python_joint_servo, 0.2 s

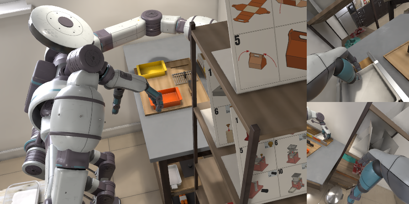R joints 130 82 -37 137 -73 110 -124, 383 -342 1305, 0 0 -100, 100 0 0, 119, tips 21 -14 152, 30 130 154, 6 130 155. L joints 116 36 -91 67 123 -67 -63, 862 144 915, -4 -4 -100, -7 100 -3, 1, tips 20 -47 154, 32 -69 154, 5 -68 155. Torso joints 398. Base. Camera 447 -1139 2038, -1 74 -67, 99 -8 -10
right.servo_j([2.277, 1.439, -0.651, 2.387, -1.270, 1.924, -2.167])
right.gripper.move(0.119)
right.move_thumb(0.021, -0.014, 0.152)
right.move_index(0.030, 0.130, 0.154)
right.move_middle(0.006, 0.130, 0.155)
left.servo_j([2.020, 0.630, -1.581, 1.168, 2.152, -1.166, -1.097])
left.gripper.move(0.001)
left.move_thumb(0.020, -0.047, 0.154)
left.move_index(0.032, -0.069, 0.154)
left.move_middle(0.005, -0.068, 0.155)
torso.move(0.398)
base.move(0.000, 0.000, 0.000)

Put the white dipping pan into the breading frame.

left.gripper.move(0.011)
left.move_thumb(0.020, -0.041, 0.153)
left.move_index(0.032, -0.076, 0.154)
left.move_middle(0.005, -0.076, 0.154)
